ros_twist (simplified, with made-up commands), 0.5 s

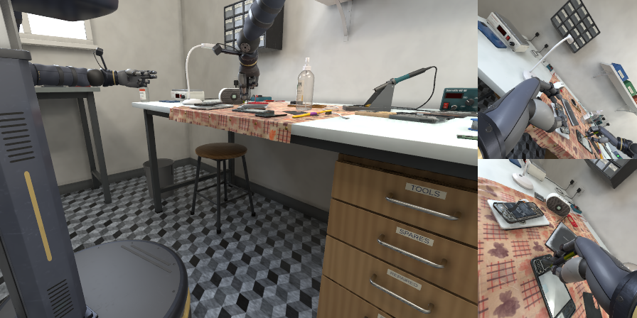R 547 -195 816, 14 8 -99, 87 46 16, 0, tips 14 42 123, 24 61 126, 6 51 123, -10 43 56, -22 42 50. L 470 229 905, 29 -96 0, -96 -29 0, 35, tips 15 -22 124, 24 -72 125, 6 -72 125, -10 -40 66, -22 -39 59. Base. Camera -283 -670 856, 82 49 -29, 52 -86 0

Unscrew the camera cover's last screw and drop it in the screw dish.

right_twist: {linear: {x: 0.001, y: 0.001, z: 0.021}, angular: {x: 0.00, y: 0.00, z: 0.00}}
right_gripper: {position: 0.000}
right_thumb: {thumb_x: 0.000, thumb_y: -0.006, thumb_z: 0.002}
right_index: {index_x: 0.000, index_y: 0.002, index_z: 0.001}
right_middle: {middle_x: 0.002, middle_y: 0.004, middle_z: 0.002}
right_ring: {ring_x: 0.000, ring_y: 0.000, ring_z: 0.000}
right_little: {little_x: 0.000, little_y: 0.000, little_z: 0.000}
left_twist: {linear: {x: 0.000, y: 0.000, z: 0.000}, angular: {x: 0.00, y: 0.00, z: 0.00}}
left_gripper: {position: 0.035}
left_thumb: {thumb_x: 0.000, thumb_y: 0.000, thumb_z: 0.000}
left_index: {index_x: 0.000, index_y: 0.000, index_z: 0.000}
left_middle: {middle_x: 0.000, middle_y: 0.000, middle_z: 0.000}
left_ring: {ring_x: 0.000, ring_y: 0.000, ring_z: 0.000}
left_little: {little_x: 0.000, little_y: 0.000, little_z: 0.000}
cmd_vel: {linear: {x: 0.000, y: 0.000}, angular: {z: 0.000}}
